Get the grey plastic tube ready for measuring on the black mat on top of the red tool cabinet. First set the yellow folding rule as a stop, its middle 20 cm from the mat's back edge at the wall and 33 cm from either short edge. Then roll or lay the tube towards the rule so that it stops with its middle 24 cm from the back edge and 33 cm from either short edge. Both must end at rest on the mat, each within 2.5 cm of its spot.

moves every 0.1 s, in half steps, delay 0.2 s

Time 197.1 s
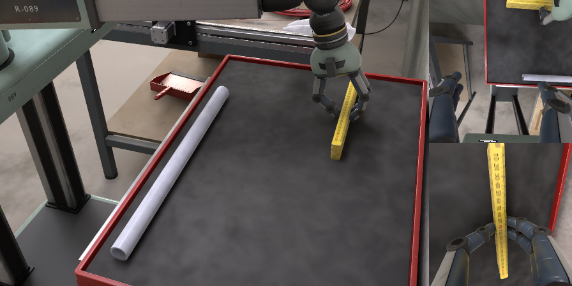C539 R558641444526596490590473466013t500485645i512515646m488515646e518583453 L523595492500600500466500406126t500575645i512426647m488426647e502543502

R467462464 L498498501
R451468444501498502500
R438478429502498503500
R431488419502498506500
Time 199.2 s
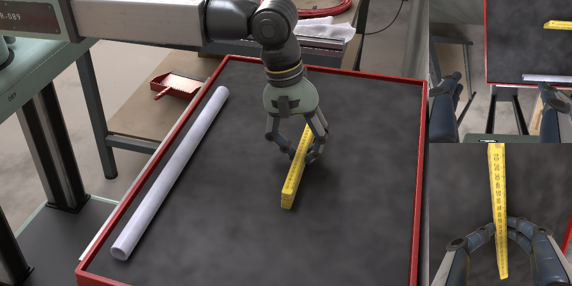C539 R533641415521597492592477467013t500484645i512515646m488515646e497582428 L523595492500600500466500406126t500575645i512426647m488426647e502543502

Rt500495500i500505500m500505500
Rt500486500i500514500m500513500
Rt500488500i500512500
Rt500492500
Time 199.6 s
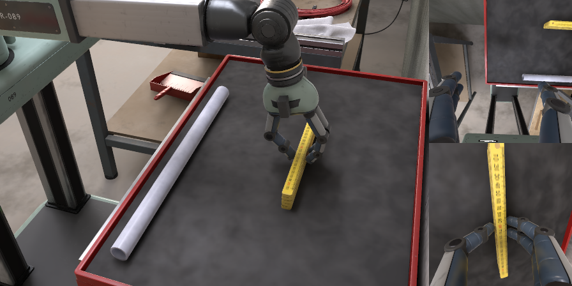C539 R533640415521597492592477467025t500478645i512520646m488520646e497582428 L523595492500600500466500406126t500575645i512426647m488426647e502543502

hold
hold
R498496501
R498484501
R496468501
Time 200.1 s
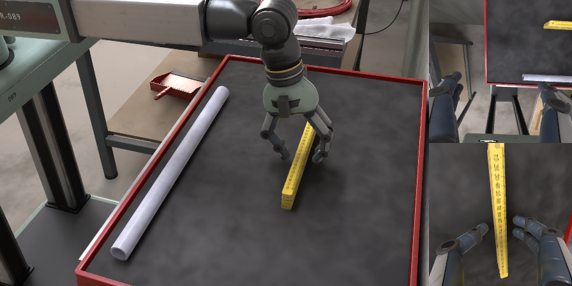C539 R533640415521597492592477467042t500470645i512529646m488529646e497582428 L523595492500600500466500406126t500575645i512426647m488426647e502544502

R488444501
R472430502501500502500
R439434504503500508500
R404450507505500511500
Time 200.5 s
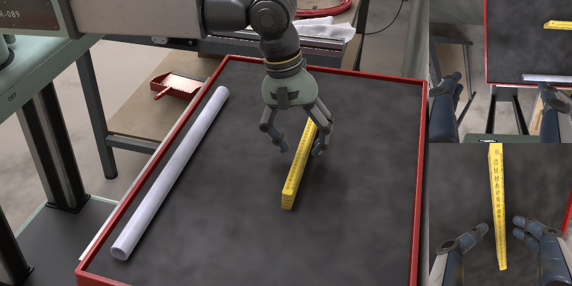C539 R531634415521597492592477467042t500470645i512529646m488529646e495576428 L523596492500600500466500406126t500575645i512426647m488426647e502544502

R377470506506500515500
R364486508507500517500
R359494509505500518500
R359498509505500518500
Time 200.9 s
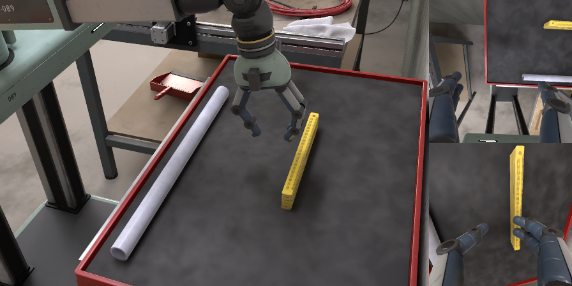C539 R512627416514599496593486466042t500470645i512529646m488529646e483571428 L523595492500600500466500406126t500575645i512426647m488426647e502544502

R367504506505500518500
R377508506507500517500
R397514507506500515500
R416518506504500512500
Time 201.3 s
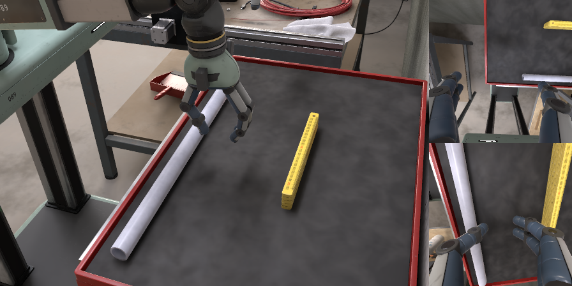C539 R491628417505600499594495466042t500470645i512529646m488529646e467571429 L523595492500600500466500406126t500575645i512426647m488426647e502544502

R437522505
R455520502
R474514501
R487508502
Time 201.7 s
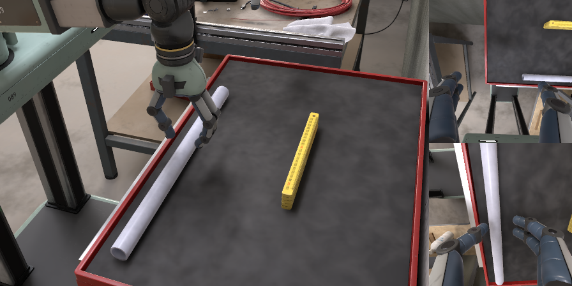C539 R481631418501600500594499466042t500470645i512529646m488529646e458574429 L523595492500600500466500406126t500575645i512426647m488426647e502543502

R496502501
hold
hold
R498512501501500502500
R498526501
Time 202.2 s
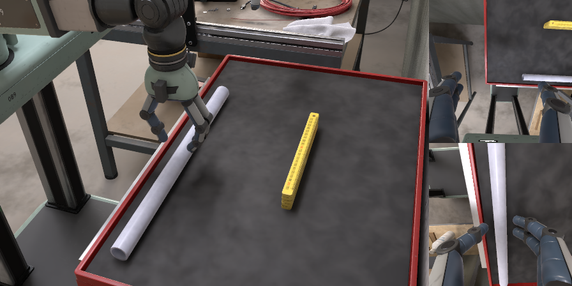C539 R479632418500600500594499466042t500470645i512529646m488529646e457575429 L523595492500600500466500406126t500575645i512426647m488426647e502543502

R498540501
R498546501t500505500i500496500m500496500
R498542501
R498534501t500505500i500496500m500496500
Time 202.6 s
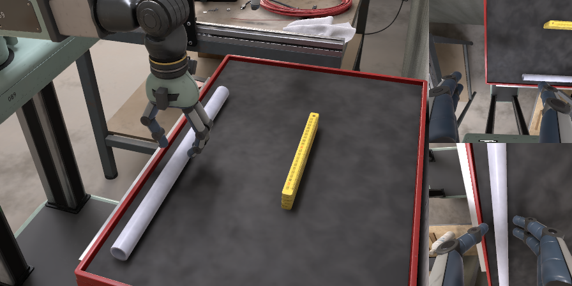C539 R479638418500600500594500466041t500471645i512529646m488529646e457579429 L523595492500600500466500406126t500575645i512426647m488426647e502543502

R498520501t500505500i500496500m500496500
Rt500505500i500496500m500496500
Rt500505500i500496500m500496500
R501500502t500505500i500496500m500496500
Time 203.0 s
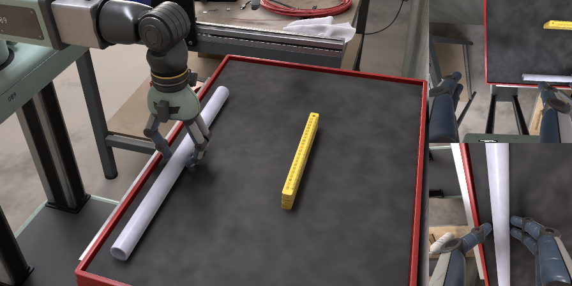C539 R479642418500600500594500466028t500478645i512523646m488523646e457582429 L523595492500600500466500406126t500575645i512426647m488426647e502543502

Rt500501500i500500501m500500501
Rt500506498i500496499m500496499
Rt500511495i500492497m500492497
R500500500t500515494i500488496m500488496
hold
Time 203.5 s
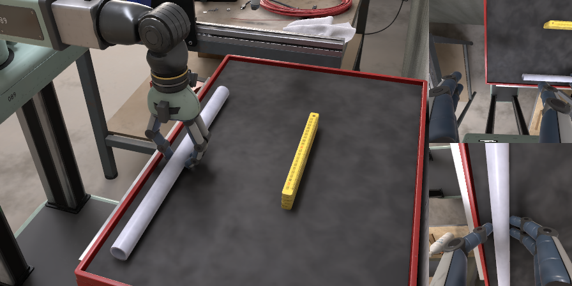C539 R479642418500600500594500466025t500480645i512522646m488522647e457583430 L523595492500600500466500406126t500575645i512426647m488426647e502544502

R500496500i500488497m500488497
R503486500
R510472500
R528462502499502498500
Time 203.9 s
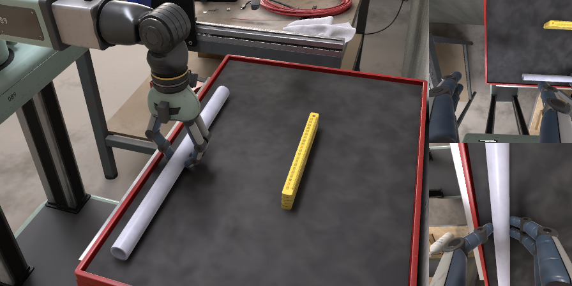C539 R479642418500600500594500466024t500481645i512522646m488521646e457582429 L523595492500600500466500406126t500575645i512426647m488426647e502544502

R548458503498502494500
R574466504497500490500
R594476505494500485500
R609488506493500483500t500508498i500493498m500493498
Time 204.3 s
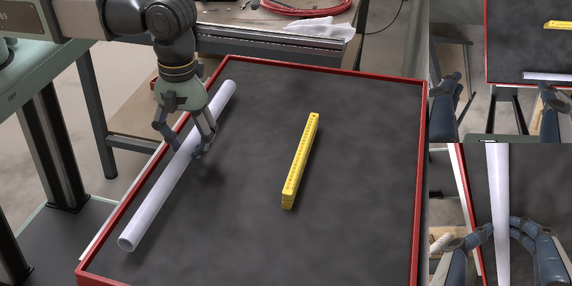C539 R487636418503600499594497466005t500491641i512513644m488513644e462578430 L523595492500600500466500406126t500575645i512426647m488426647e502543502

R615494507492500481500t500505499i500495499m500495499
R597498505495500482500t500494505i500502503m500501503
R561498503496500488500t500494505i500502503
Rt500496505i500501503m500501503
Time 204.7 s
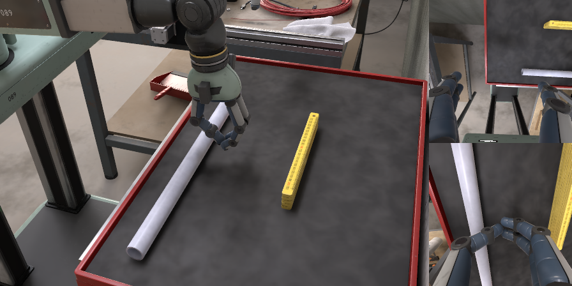C539 R503635419511599496593488466000t500495641i512509644m488508644e473577431 L523595492500600500466500406126t500575645i512426647m488426647e502543502

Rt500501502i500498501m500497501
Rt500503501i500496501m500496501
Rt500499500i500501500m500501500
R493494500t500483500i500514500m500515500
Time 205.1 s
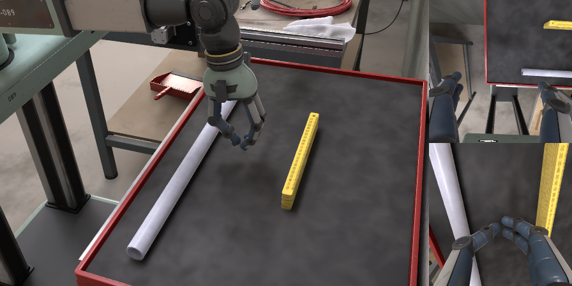C539 R506635419514599495593485466000t500492646i512509647m488509647e475577432 L523595492500600500466500406126t500575645i512426647m488426647e502543502

R482490498501500502500t500478500i500520500m500521500
R463484497501500504500
R446480497502500506500
R433482496503500508500
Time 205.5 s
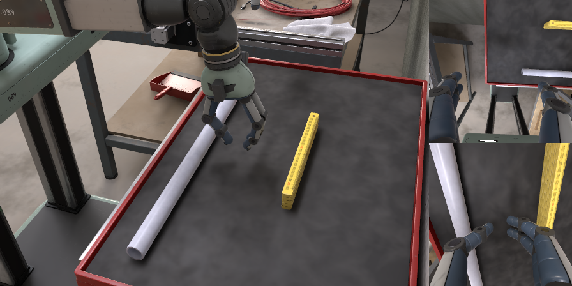C539 R504634419513599495593486466034t500473646i512525647m488525647e473576432 L523595492500600500466500406126t500575645i512426647m488426647e502543502

R424488497503500508500
R429494496503500508500
R434498497
R449500497502502506500
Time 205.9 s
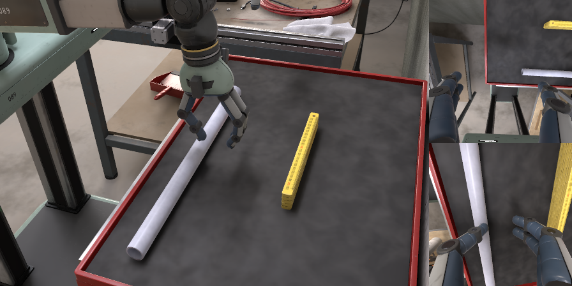C539 R493632418510599497593490466042t500470646i512529647m488529647e465574431 L523595492500600500466500406126t500575645i512426647m488426647e502544502

R462502498
R476500497
R486500498
hold
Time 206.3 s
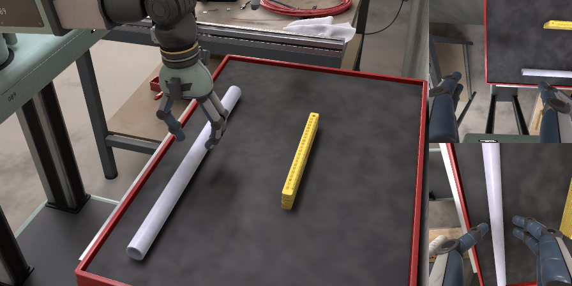C539 R486632418507600497593492465042t500470646i512529647m488529647e459575431 L523595492500600500466500406126t500575645i512426647m488426647e502543502

hold
hold
R498512501
R500526503
R500540503
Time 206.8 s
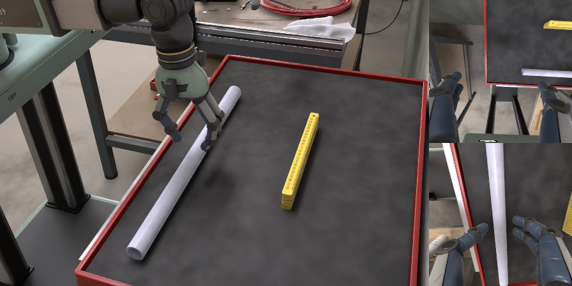C539 R485633418507600497593493465042t500470646i512529647m488529647e459575430 L523595492500600500466500406126t500575645i512426647m488426647e502543502

R500546503501498502500t500505500i500494500m500494500
R500542500
R500534500t500505500i500494500m500494500
R500522500500500500500t500505500i500494500m500494500
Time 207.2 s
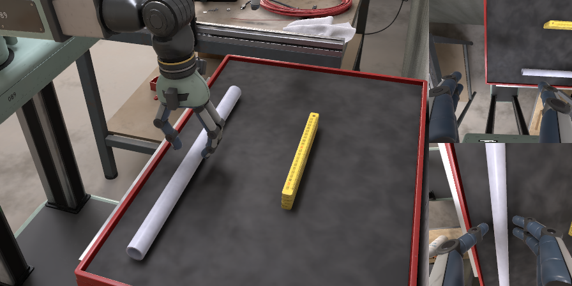C539 R485639418507600498593493465037t500472646i512526647m488527647e459580431 L523595492500600500466500406126t500575645i512426647m488426647e502543502

Rt500505500i500494500m500494500
Rt500505500i500494500m500494500
Rt500501499i500498499m500498499
Rt500506498i500494498m500494498
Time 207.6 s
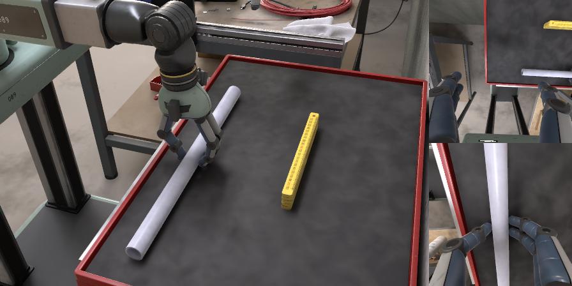C539 R485642418506600498594493465026t500477646i512521647m488521648e459583430 L523595492500600500466500406126t500575645i512426647m488426647e502543502

Rt500512495i500490496m500490496
Rt500516494i500488496m500488496
hold
R500492500
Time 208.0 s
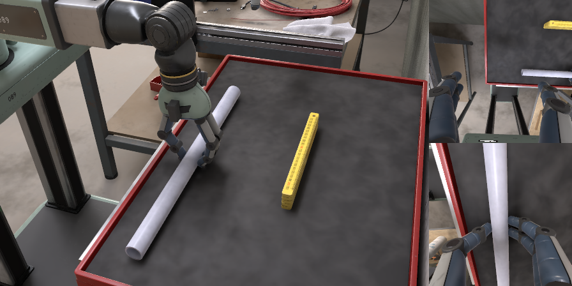C539 R485642418506600498594493465024t500478645i512519647m488519647e459583431 L523595492500600500466500406126t500575645i512426647m488426647e502544502

R503480500
R513468501499500498500
R530460501498500497500
R551460503498500494500
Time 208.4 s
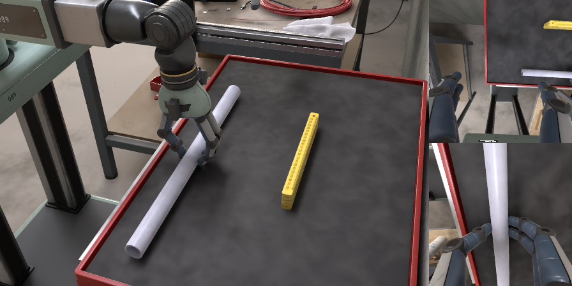C539 R486640418507600498594493465024t500478645i512519647m488519647e459581431 L523595492500600500466500406126t500575645i512426647m488426647e502543502

R575468506497500492500
R591480507497500490500
R601490507496500488500
R599496506495500486500
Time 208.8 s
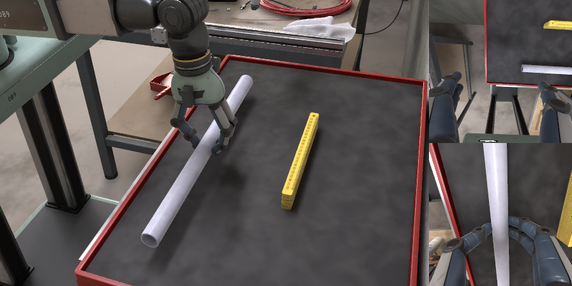C539 R496635419510599496593490465024t500479645i512519647m488519647e467577431 L523595492500600500466500406126t500575645i512426647m488426647e502543502

R592502506495498489500
R581508504496500491500
R569518505497500492500
R554524503
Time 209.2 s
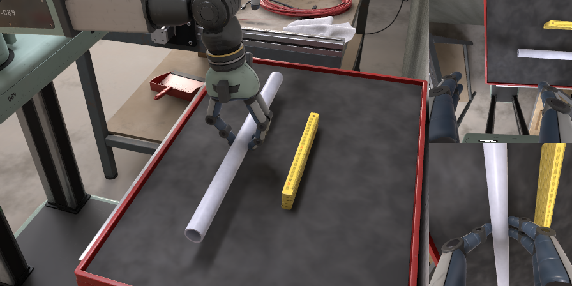C539 R511635419516599494593483466024t500479645i512519647m488519647e478577432 L523595492500600500466500406126t500575645i512426647m488426647e502543502

R538530502
R526528502
R516524501
R508516501
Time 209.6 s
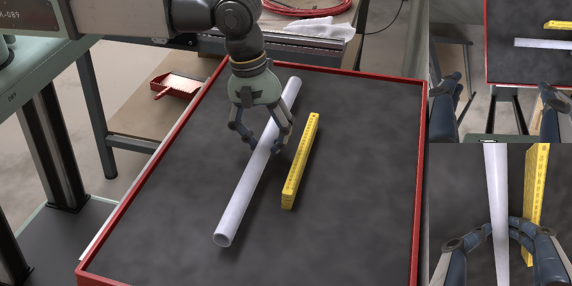C539 R519641420518598493592481466024t500479645i512519647m488519647e484581432 L523595492500600500466500406126t500575645i512426647m488426647e502543502

R503508500
hold
hold
hold
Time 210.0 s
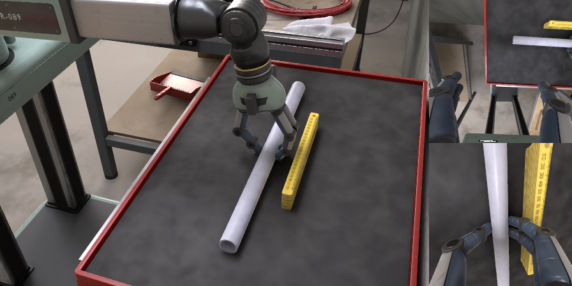C539 R520642420518598493592481466024t500479645i512519647m488519647e485583432 L523595492500600500466500406126t500575645i512426647m488426647e502543502

Rt500508498i500494498m500494498
Rt500499500i500499500m500499500
Rt500498500i500502500m500502500
Rt500496500i500504500m500504500
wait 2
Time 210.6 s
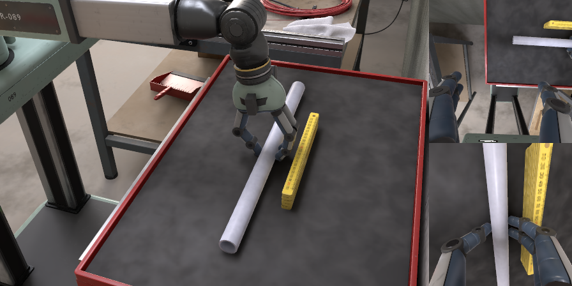C539 R520642420518598493592481466028t500476645i512521647m488521647e485583432 L523595492500600500466500406126t500575645i512426647m488426647e502544502

Rt500501500i500502500m500502500
Rt500501500
R498492501t500500501
R498484501t500499500i500501500m500501500
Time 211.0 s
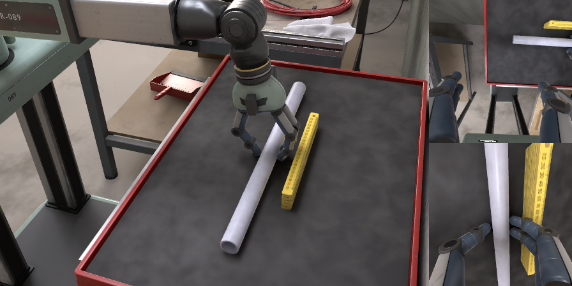C539 R520642420518598493592481466032t500474645i512524647m488524647e485583432 L523595492500600500466500406126t500575645i512426647m488426647e502543502

R498468501
R500452500
R497434502
R489418505
